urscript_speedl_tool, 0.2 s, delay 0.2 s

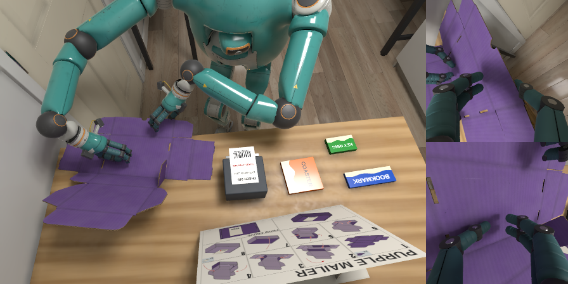R -360 763 333, 46 89 -4, 89 -46 -7, 26, tips 0 -20 144, 12 23 147, -12 22 146. L -239 767 463, -57 78 -27, 50 59 64, 50, tips 0 36 145, 12 -31 146, -12 -32 146. Base. Camera 789, -7 89 45, 100 8 0

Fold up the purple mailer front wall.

speedl(in_tool([0.000, 0.000, 0.000, 0.00, 0.00, 0.00]), a=5) # right
rq_move(143) # right
set_thumb([0.000, 0.000, 0.000]) # right
set_index([0.000, 0.000, 0.000]) # right
set_middle([0.000, 0.000, 0.000]) # right
speedl(in_tool([-0.020, -0.066, -0.045, -0.06, -0.01, -0.34]), a=5) # left
rq_move(237) # left
set_thumb([0.000, -0.013, -0.007]) # left
set_index([0.000, 0.008, -0.003]) # left
set_middle([0.000, 0.008, -0.003]) # left
set_base([0.000, 0.000, 0.00])
